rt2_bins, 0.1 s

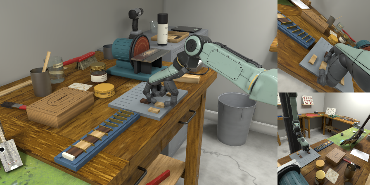R 585 -116 17, 0 0 -100, 100 6 0, 18, tips 23 30 129, 23 81 131, 8 52 80, -13 49 71. Base. Camera 151 649 463, 52 -75 -41, -83 -56 -2

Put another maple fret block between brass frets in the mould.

0 128 129 134 129 128 128 248 128 128 128 128 128 128 128 128 128 128 128 128 128 128 128
